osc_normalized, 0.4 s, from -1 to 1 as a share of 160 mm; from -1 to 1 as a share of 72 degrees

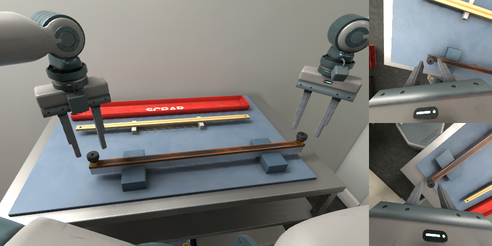R 498 -184 124, 0 0 -100, 65 76 0, 48. L 444 407 124, 0 0 -100, 46 -89 0, 48. Base. Camera 35 223 479, 81 -9 -58, -8 -100 3

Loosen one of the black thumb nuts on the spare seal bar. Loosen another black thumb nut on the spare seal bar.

[0.006, 0.009, -0.123, 0.000, 0.000, 0.000, 0.24, 0.000, 0.001, -0.126, 0.000, 0.000, -0.007, 0.26, 0.000, 0.000, 0.000]
